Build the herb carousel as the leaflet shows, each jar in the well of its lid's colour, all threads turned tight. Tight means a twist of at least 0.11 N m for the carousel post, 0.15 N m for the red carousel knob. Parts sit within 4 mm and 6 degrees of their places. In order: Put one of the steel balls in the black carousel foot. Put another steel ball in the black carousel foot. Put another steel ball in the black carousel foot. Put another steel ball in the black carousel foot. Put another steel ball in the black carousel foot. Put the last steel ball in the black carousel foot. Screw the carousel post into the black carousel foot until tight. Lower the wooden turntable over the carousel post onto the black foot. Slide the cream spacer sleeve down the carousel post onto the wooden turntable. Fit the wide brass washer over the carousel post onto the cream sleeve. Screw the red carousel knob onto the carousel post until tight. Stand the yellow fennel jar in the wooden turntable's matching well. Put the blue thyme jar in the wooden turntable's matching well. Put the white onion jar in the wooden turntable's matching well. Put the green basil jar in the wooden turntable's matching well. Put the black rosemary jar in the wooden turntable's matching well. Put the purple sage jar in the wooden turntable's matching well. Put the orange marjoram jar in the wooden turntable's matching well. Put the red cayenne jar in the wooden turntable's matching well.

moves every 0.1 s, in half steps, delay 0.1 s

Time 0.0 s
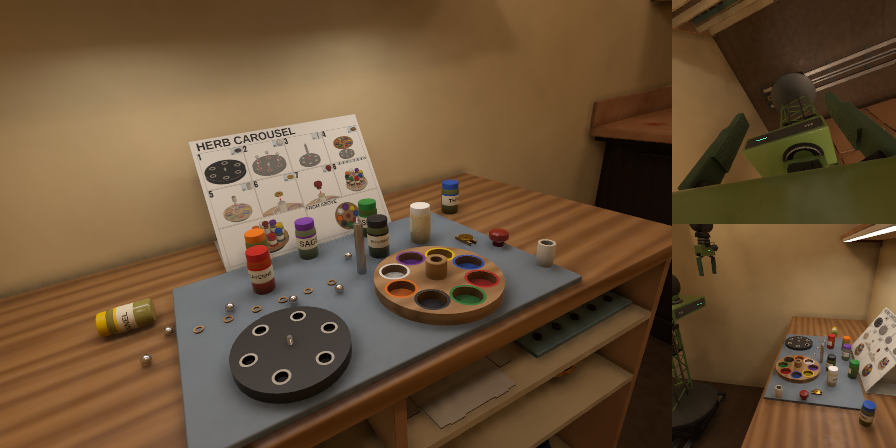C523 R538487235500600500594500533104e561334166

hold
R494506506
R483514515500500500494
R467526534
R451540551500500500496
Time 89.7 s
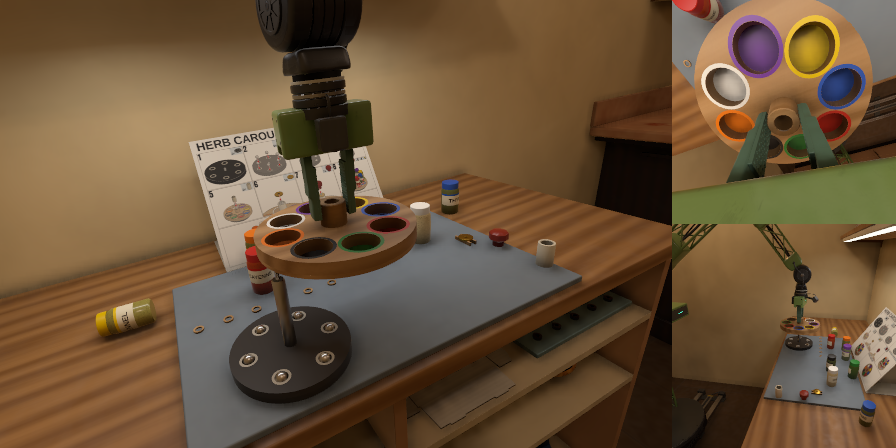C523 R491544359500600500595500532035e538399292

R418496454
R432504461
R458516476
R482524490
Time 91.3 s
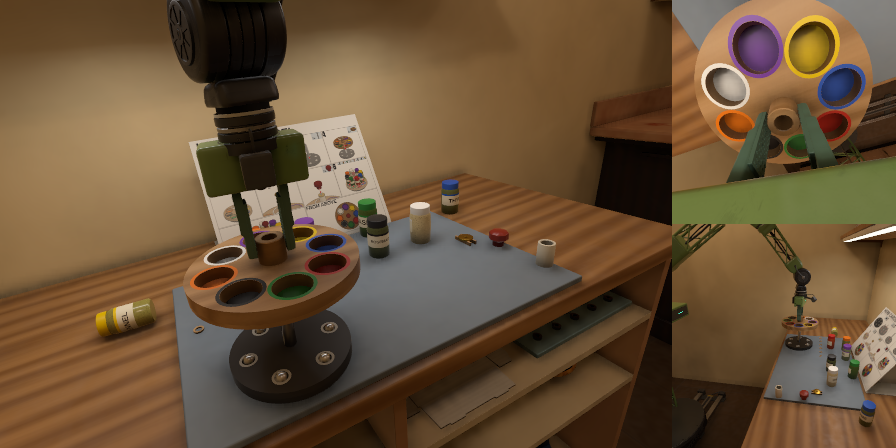C523 R474550349500600500595500532035e525403286

R500508500
R500506500
R500506500
R500506500
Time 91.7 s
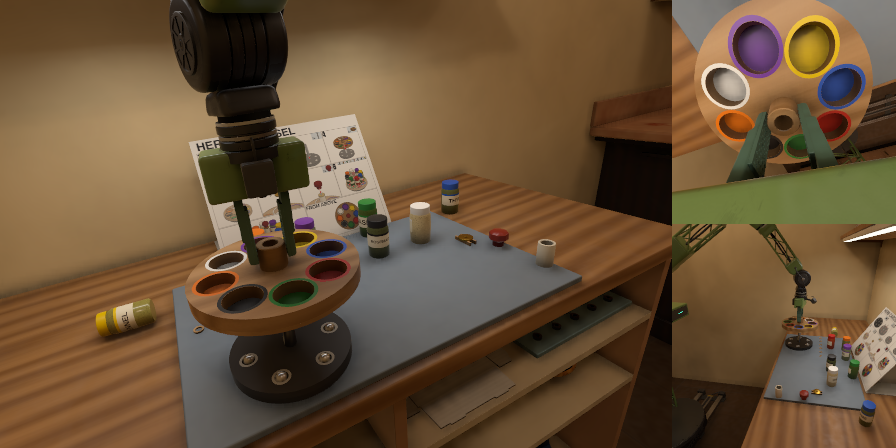C523 R474552349500600500595500532035e524404287

R500506500
hold
hold
hold
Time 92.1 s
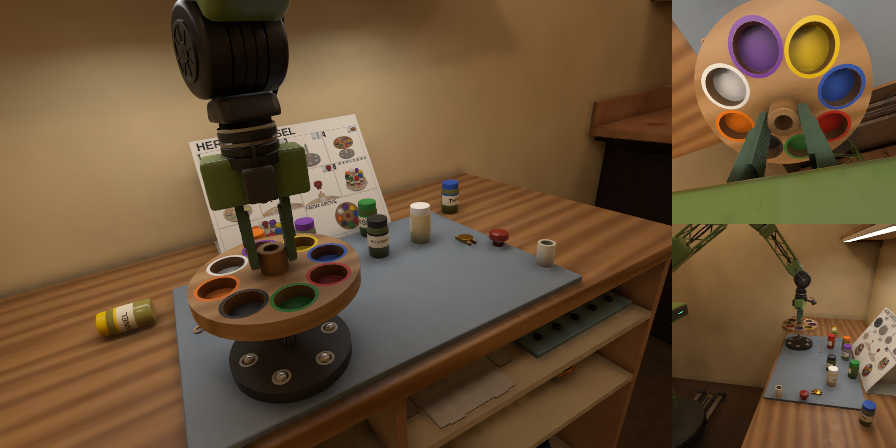C523 R474553349500600500595500532035e524405288

R500512500
R500530500
R500554500
R500570500
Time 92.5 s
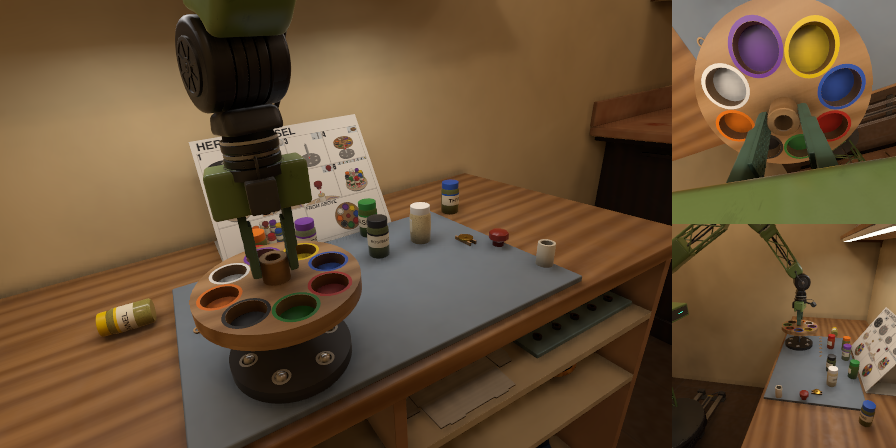C523 R474558349500600500595500532035e523407289

R500576500
R500568500
R500548500
R500528500
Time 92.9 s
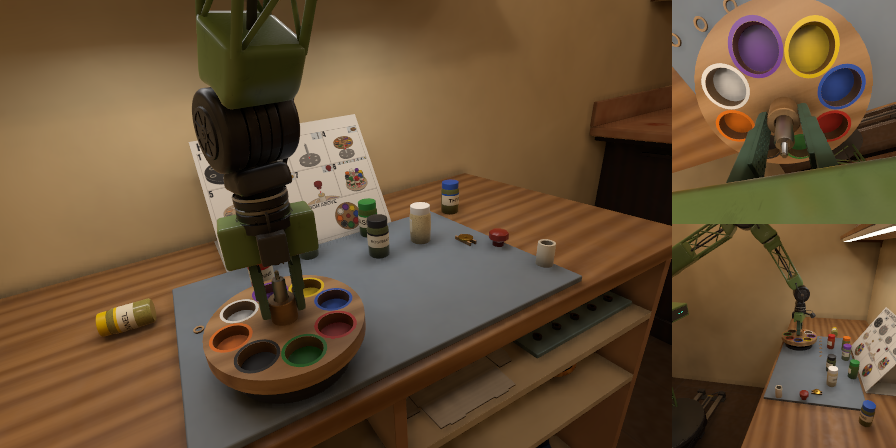C523 R474573349500600500595500532035e519417294

R500510500
R500500500
hold
hold
R500500500500500500510
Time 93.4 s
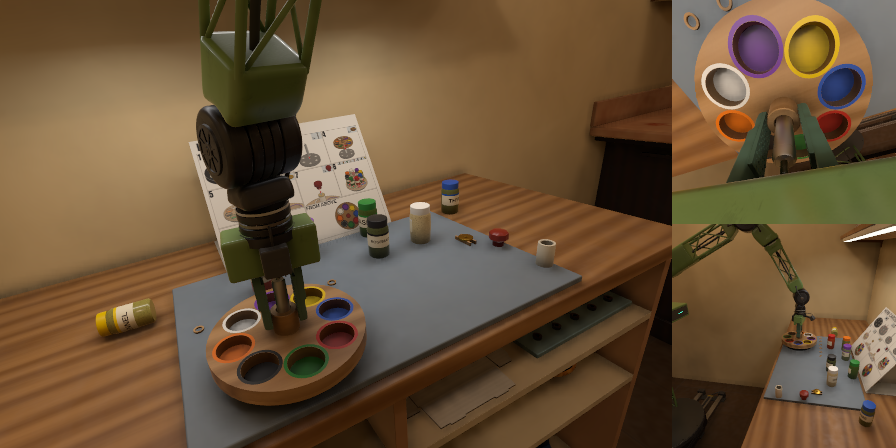C523 R474576349500600500595500532035e517420295

R500500500500500500509
hold
hold
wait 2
R500482500
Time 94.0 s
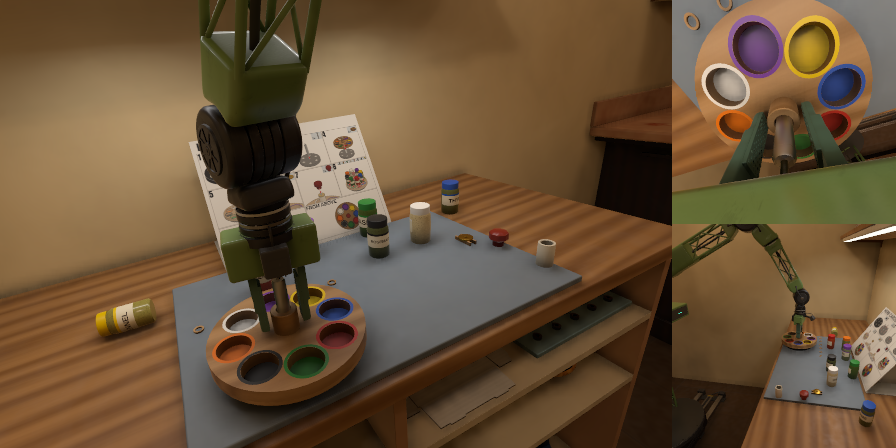C523 R474576349500600500595500532044e517420295

R500462500
R502432499
R503410501
R509396504
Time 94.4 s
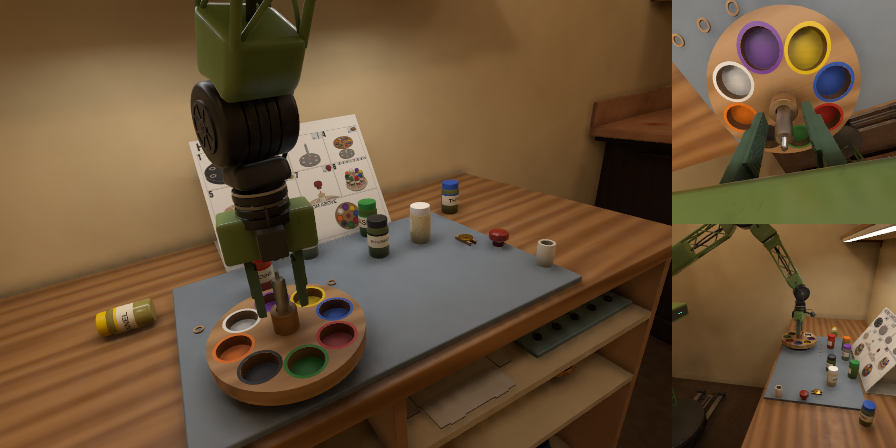C523 R474568349500600500595500532044e520414292

R523400507
R549426519
R575454532
R593488538
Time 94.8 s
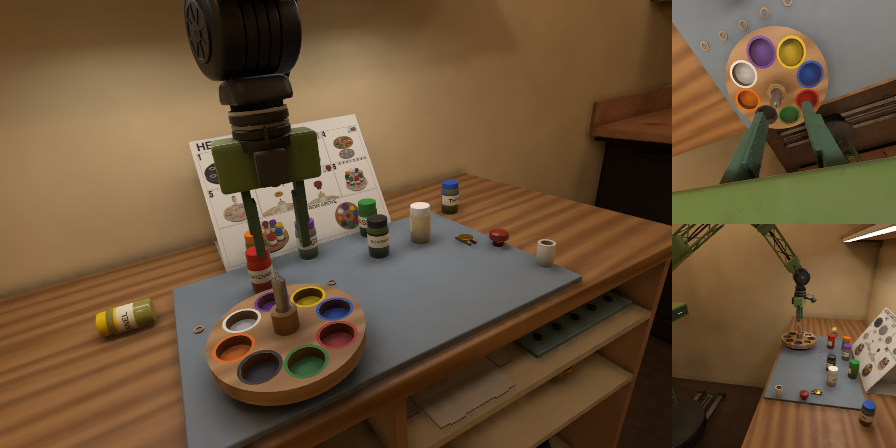C523 R479548351500600500595500532044e528401287

R598514539
R596528540
R599532541
R598530539
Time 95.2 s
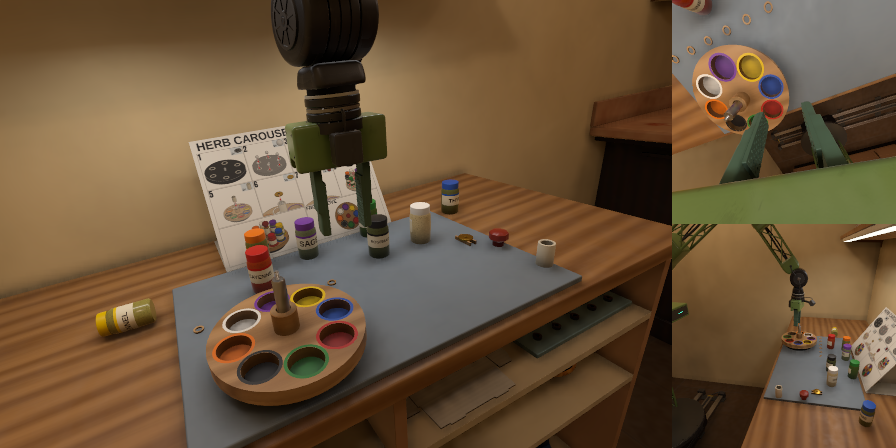C523 R500549359500600500595500532044e540399294

R598530539
R598530539
R599528541
R599528541
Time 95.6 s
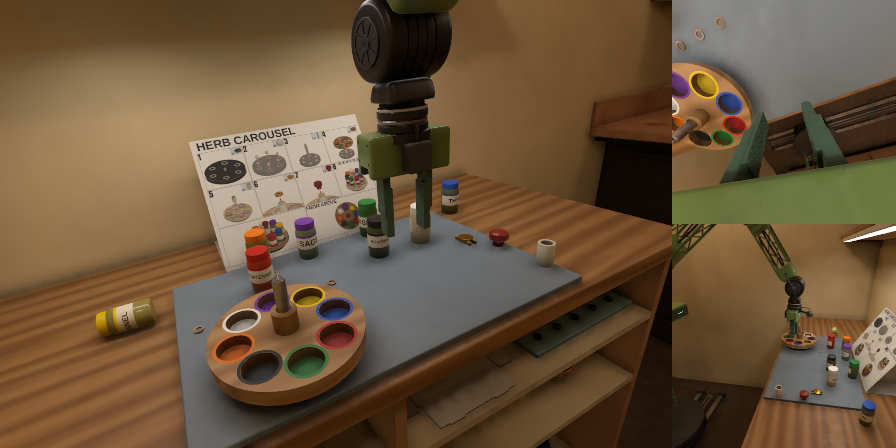C523 R521556368500600500595500532044e552402303

R598530539
R598530539
R596530540
R598530542
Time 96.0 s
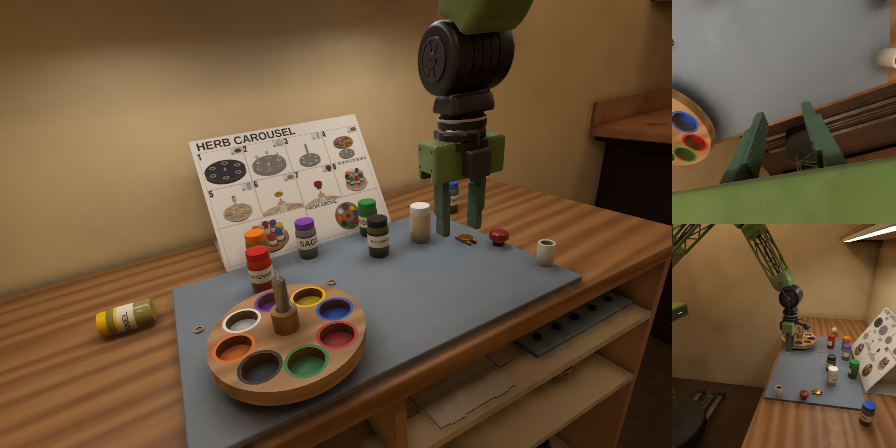C523 R545563378500600500595500532044e569407314

R599530541500500500497
R598530539
R597530537
R595528538
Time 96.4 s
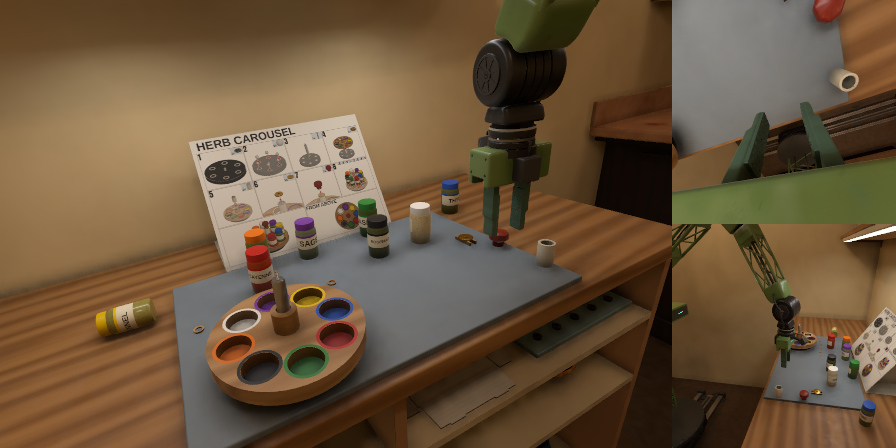C523 R564568386500600499595501532041e579412320

R590528537
R569520526
R545514517
R520506509
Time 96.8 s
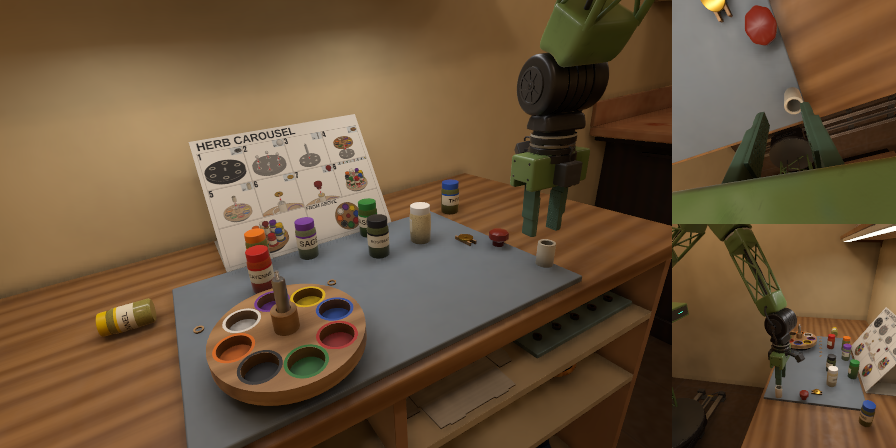C523 R582574393500600499595501532041e592417326

hold
hold
hold
R501510497
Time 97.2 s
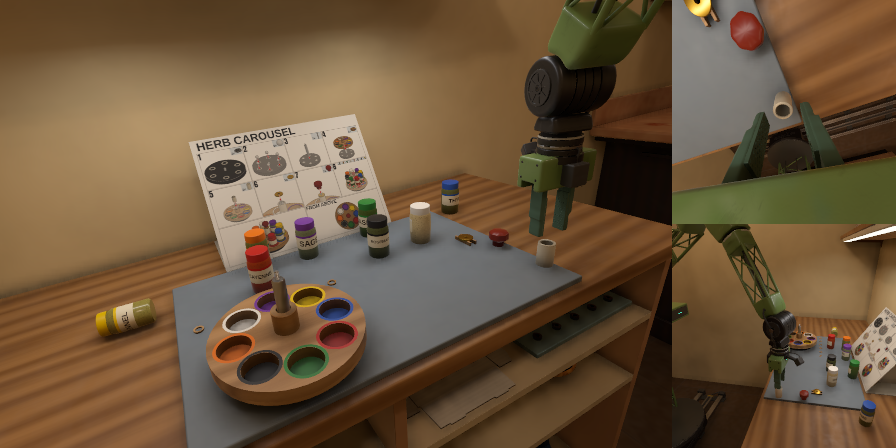C523 R585575394500600500595500532041e593418326

R500522496
R499538494
R499548494
R500542496
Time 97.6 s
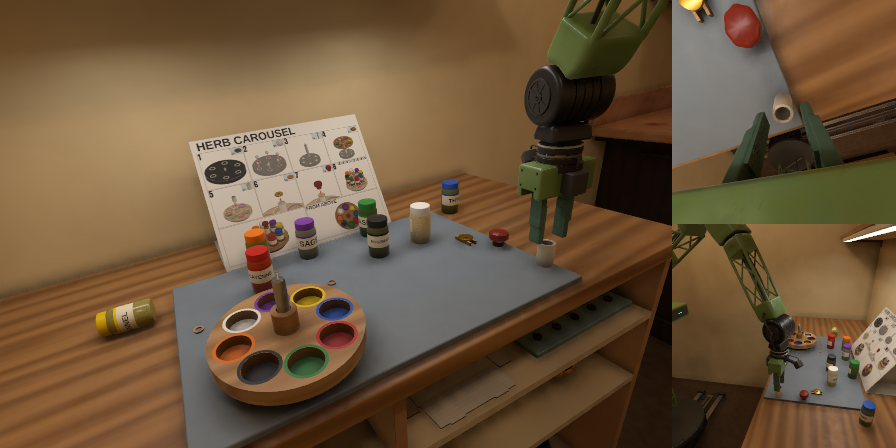C523 R585579393500600500595500532041e593421328

R499530498
R500512500
R500504500
hold
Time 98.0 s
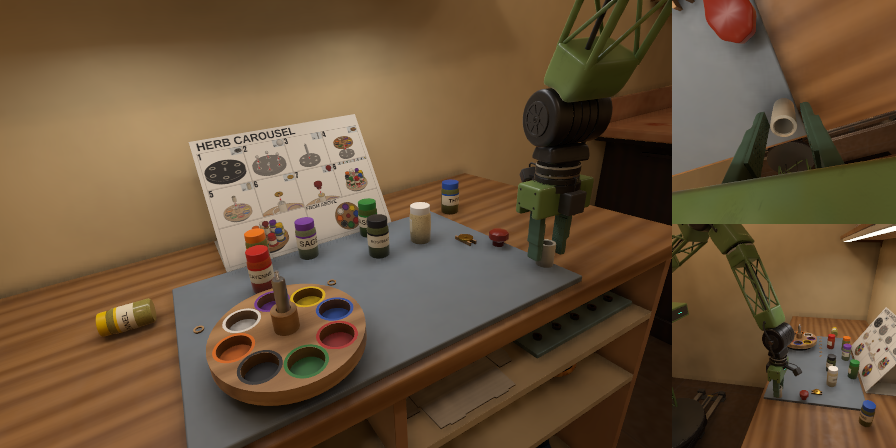C523 R585586393500600500595500532041e593426330

hold
R500500500502500499481
hold
hold
hold
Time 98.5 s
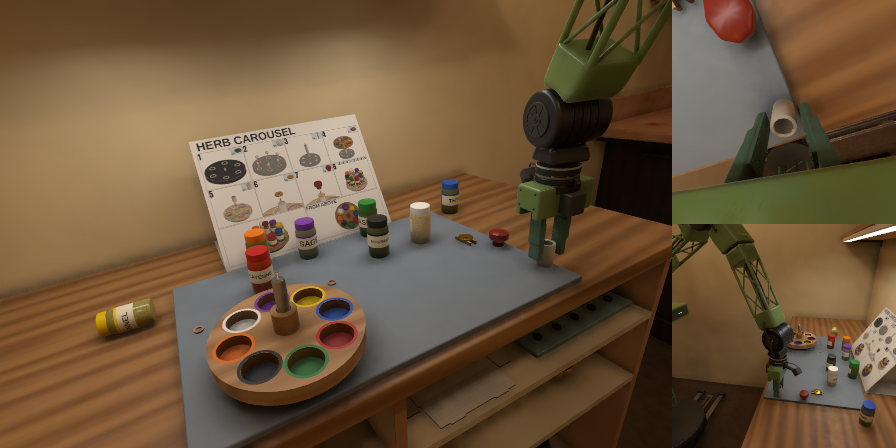C523 R585586393500600500595500532033e592425330

hold
hold
R500498500500500500495
R497484499
R488470496
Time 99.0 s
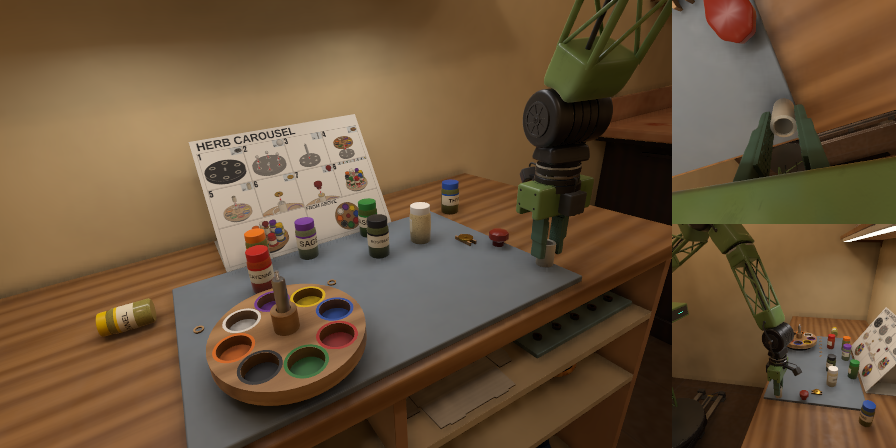C523 R585586393500600500595500532027e592425330

R463462485
R436464475
R415468467
R407468465498500501500
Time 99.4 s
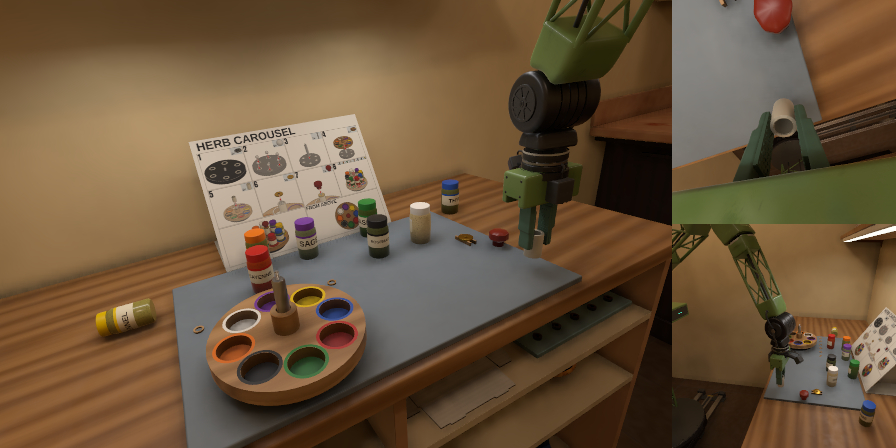C523 R575578389500600501595499532027e587419326

R405468462
R405470462
R405470462
R406470464
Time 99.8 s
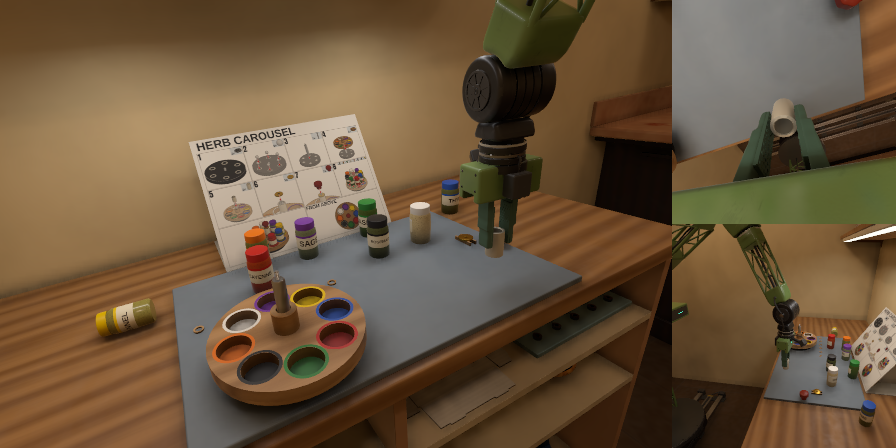C523 R554571381500600500595500532027e574413319

R406470464
R403470463
R403470463
R405470462
